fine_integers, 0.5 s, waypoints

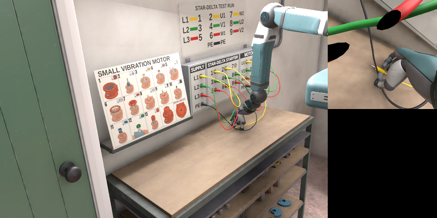R 565 -87 874, 4 12 -99, 93 -37 0, 11, tips 18 28 107, 17 65 108, 7 43 74. Camera -183 1025 1472, 72 -61 -33, -66 -74 -9
56487,-8734,87441,-25385,-17143,-1601,1115,1766,2806,10665,1740,6538,10789,664,4305,7379

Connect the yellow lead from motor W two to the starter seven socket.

56401,-8679,86973,-25403,-17154,-1609,454,1765,3267,10674,1840,6038,10789,663,4308,7393
